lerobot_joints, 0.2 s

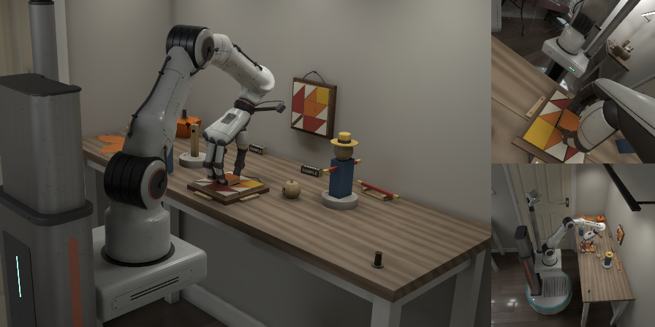R joints -19 34 83 -30 122 155, 511 176 850, 0 0 -100, -100 1 0, 45, tips 21 32 176, 34 98 178, 9 98 178, -15 61 80, -31 59 72. Torso joints 403. Base. Camera -748 -1155 1499, 67 67 -32, 71 -70 3
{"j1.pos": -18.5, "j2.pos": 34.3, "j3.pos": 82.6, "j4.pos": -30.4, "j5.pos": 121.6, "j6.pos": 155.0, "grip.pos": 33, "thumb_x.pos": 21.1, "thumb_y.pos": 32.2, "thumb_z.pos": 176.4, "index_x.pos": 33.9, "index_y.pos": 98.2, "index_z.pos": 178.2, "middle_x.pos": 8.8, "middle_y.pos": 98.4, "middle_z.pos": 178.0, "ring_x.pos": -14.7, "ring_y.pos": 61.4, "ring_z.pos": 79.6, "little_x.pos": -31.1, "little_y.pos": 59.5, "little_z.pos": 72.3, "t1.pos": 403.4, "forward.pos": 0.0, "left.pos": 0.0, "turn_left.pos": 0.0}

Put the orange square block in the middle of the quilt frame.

{"j1.pos": -18.5, "j2.pos": 34.5, "j3.pos": 83.0, "j4.pos": -30.0, "j5.pos": 120.8, "j6.pos": 155.3, "grip.pos": 22, "thumb_x.pos": 21.5, "thumb_y.pos": 43.2, "thumb_z.pos": 174.4, "index_x.pos": 33.4, "index_y.pos": 92.6, "index_z.pos": 177.2, "middle_x.pos": 8.3, "middle_y.pos": 92.7, "middle_z.pos": 176.8, "ring_x.pos": -15.0, "ring_y.pos": 61.9, "ring_z.pos": 79.2, "little_x.pos": -30.4, "little_y.pos": 59.4, "little_z.pos": 72.3, "t1.pos": 403.4, "forward.pos": 0.0, "left.pos": 0.0, "turn_left.pos": 0.0}
